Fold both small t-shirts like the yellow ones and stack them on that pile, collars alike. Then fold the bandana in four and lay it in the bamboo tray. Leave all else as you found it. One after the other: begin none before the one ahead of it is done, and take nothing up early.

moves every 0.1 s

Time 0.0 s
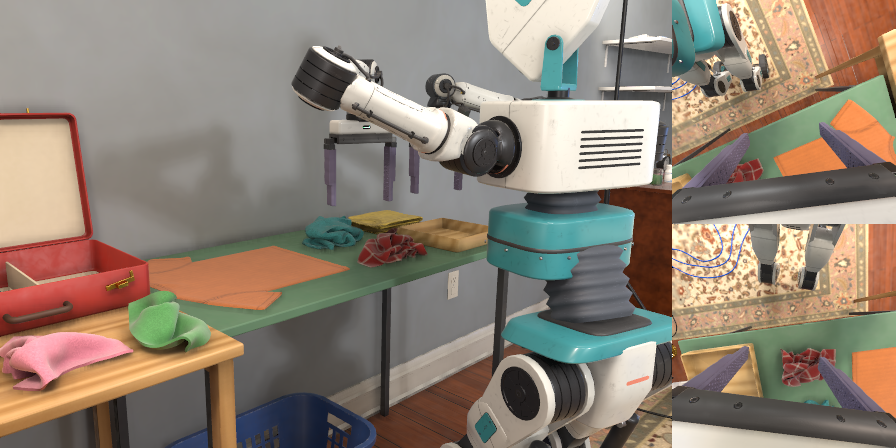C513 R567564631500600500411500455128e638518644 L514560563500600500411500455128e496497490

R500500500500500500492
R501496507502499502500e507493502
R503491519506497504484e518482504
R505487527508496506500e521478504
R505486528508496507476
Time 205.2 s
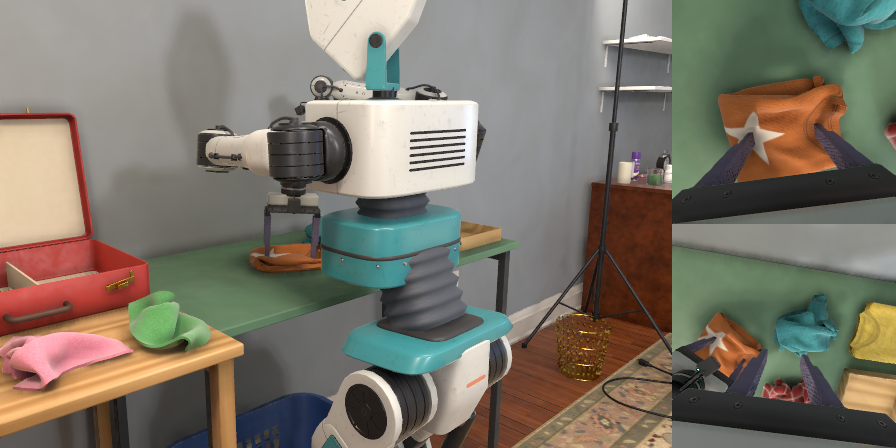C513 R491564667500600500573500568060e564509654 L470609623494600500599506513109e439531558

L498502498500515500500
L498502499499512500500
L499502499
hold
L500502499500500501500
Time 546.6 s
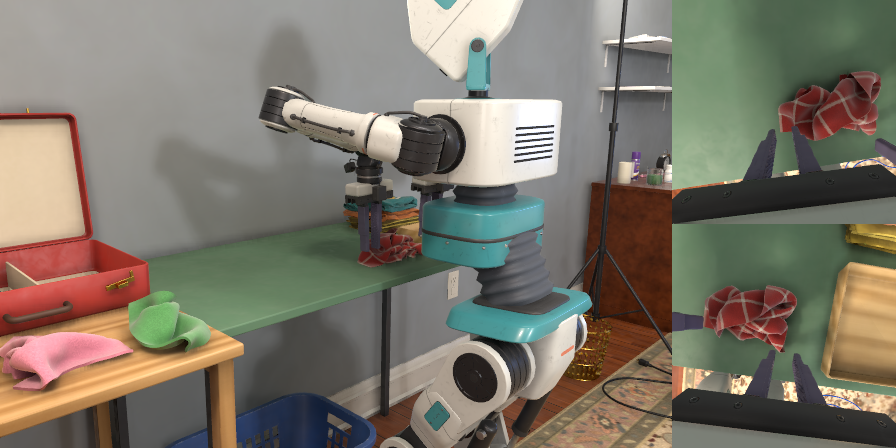C513 R563597641494600507573500568032e622529689 L523600617503600503573496568029e473511563

R498511500 L500509501
R498511500501500501500 L500509501
R499511500 L500509500500500501500
R499512500 L500509500
R499513501 L500509500
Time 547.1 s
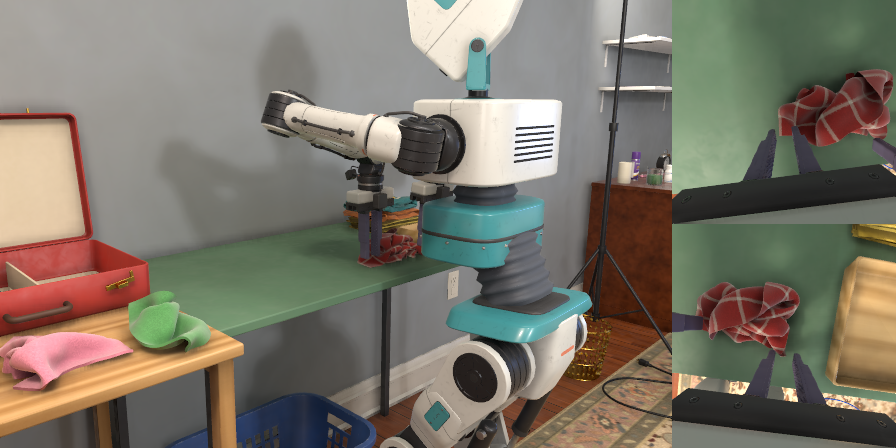C513 R563602641493599508573500568032e621533689 L523605617501600501573498568029e474513565

R499513501 L500510500
R499514501 L500511500
R499514501 L500510500
R500508501e501501500 L500506500
Re500498500
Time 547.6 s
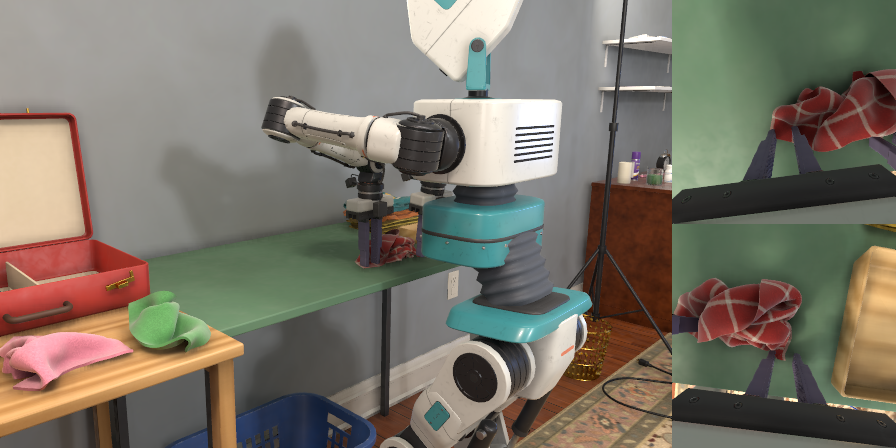C513 R562610641493599508573500568032e621536688 L523610618501600501573498568029e474516566

hold
R500500500500501500500
hold
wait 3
R500501500
L500501500
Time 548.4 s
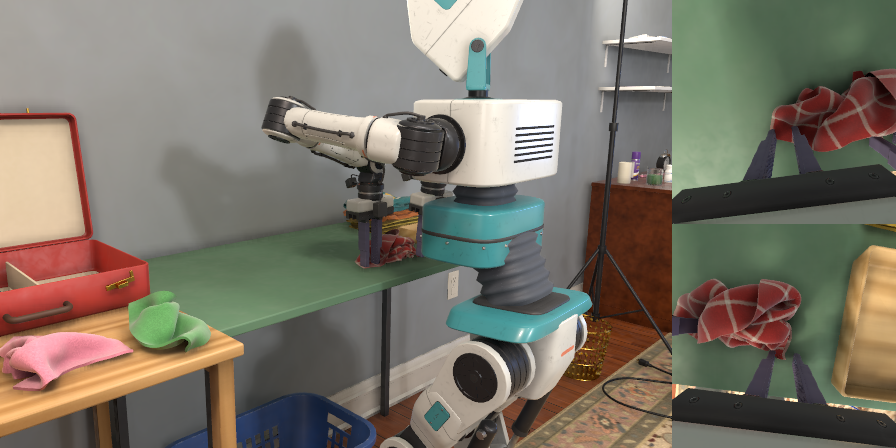C513 R562610642493599508574500568032e621536688 L523610617501600502573498568029e474516566

R500502500 L500502500
R500502500 L500502500
R500503500 L500502500
hold
R499502501 L500502500
R499502501
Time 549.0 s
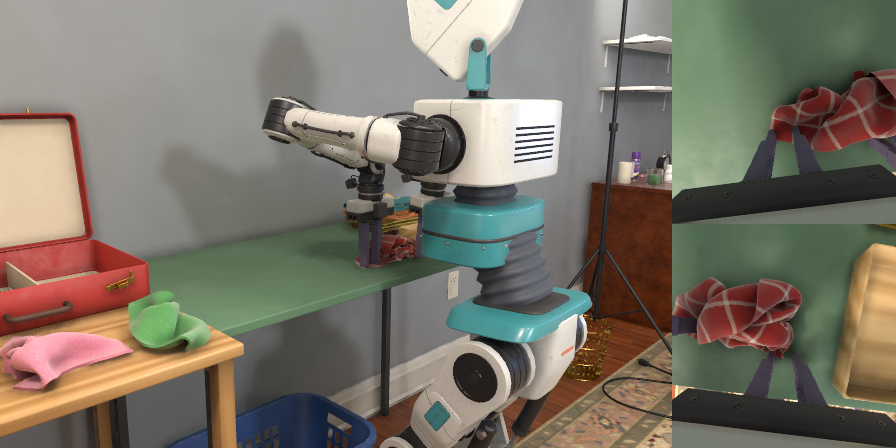C513 R562611642493599508574500568032e621536688 L523611617501600502573498568029e474516566

R500503501500500500496 L500502500500500500494
R500502501 L500502501
R500502501500500500491 L501502501500500500490
L501502502500500500490
R501502501501500500492 L502502502500500499490
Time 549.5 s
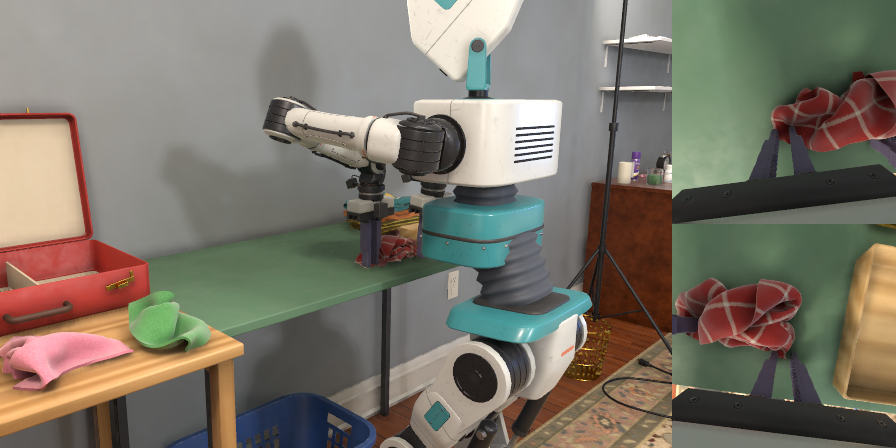C513 R562611642493599507573500568023e621536688 L523611618500600501573499568019e474516567

L502502502500500499496
R501502501500500499495 L502502501500500500490
L502502501500500500490
R502502502500500500494 L502502502
L502502502500500500497
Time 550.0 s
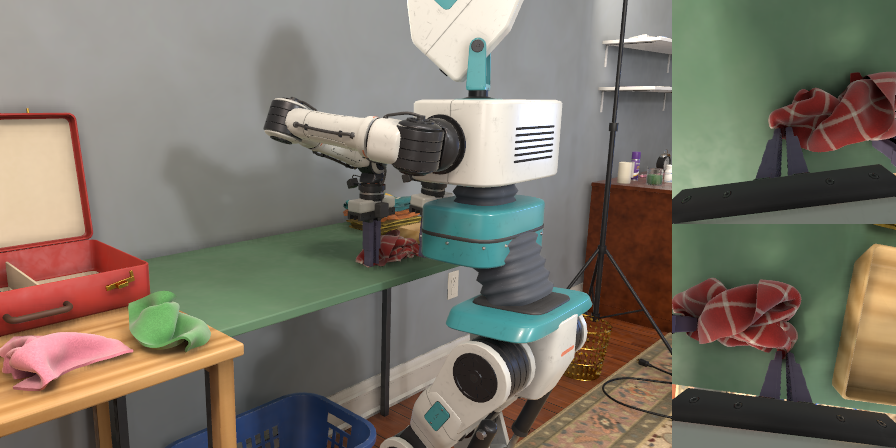C513 R562611642493599508573500568009e622536688 L524611619501600502573498568009e474516568

R501503501500500500497 L503502501
L502502501
R501503501 L502503501
L502503501
R501502501 L502503501
